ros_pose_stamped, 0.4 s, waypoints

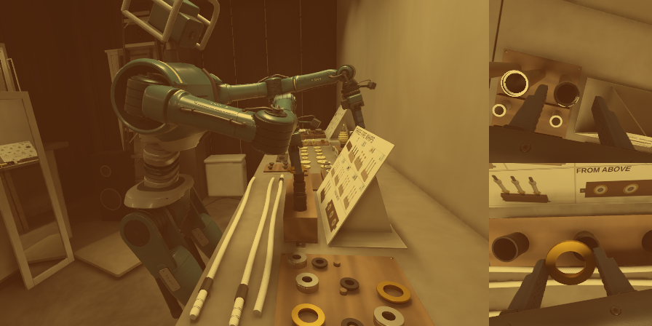R 397 40 153, 15 3 -99, 19 -98 0, 57. L 650 308 251, 26 0 -97, 0 -100 0, 56. Base. Camera 394 -874 388, -18 96 -23, 98 16 -7
right_pose: {position: {x: 0.3973, y: 0.0399, z: 0.1530}, orientation: {x: -0.993, y: -0.094, z: -0.075, w: 0.010}}
right_gripper: {position: 0.0569}
left_pose: {position: {x: 0.6495, y: 0.3077, z: 0.2513}, orientation: {x: 0.991, y: -0.002, z: 0.130, w: 0.001}}
left_gripper: {position: 0.0563}
base: {forward: 0.0000, left: 0.0000, turn_left: 0.000}

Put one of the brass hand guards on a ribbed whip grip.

right_pose: {position: {x: 0.3628, y: 0.1264, z: 0.1484}, orientation: {x: -0.991, y: -0.093, z: -0.098, w: 0.015}}
right_gripper: {position: 0.0472}
left_pose: {position: {x: 0.6497, y: 0.3073, z: 0.2514}, orientation: {x: 0.991, y: 0.000, z: 0.133, w: 0.001}}
